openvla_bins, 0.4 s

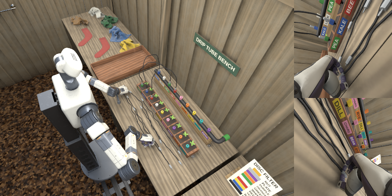R 22 368 1457, 25 86 45, 91 -36 19, 3, tips 17 32 106, 19 57 108, 6 43 74, -10 41 66, -21 39 60. L -215 -43 1771, -14 18 97, -90 38 -20, 2, tips 17 -34 106, 18 -57 108, 7 -43 74, -10 -40 66, -21 -39 59. Base. Camera 2204, -1 -60 -80

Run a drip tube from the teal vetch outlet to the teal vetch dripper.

128 126 124 128 128 128 0 130 147 115 132 112 115 128 128 124 128 128 125 128 128 125 128 125 124 128 128 128 0 130 115 119 131 139 119 129 128 124 128 129 124 129 127 126 128 128 128
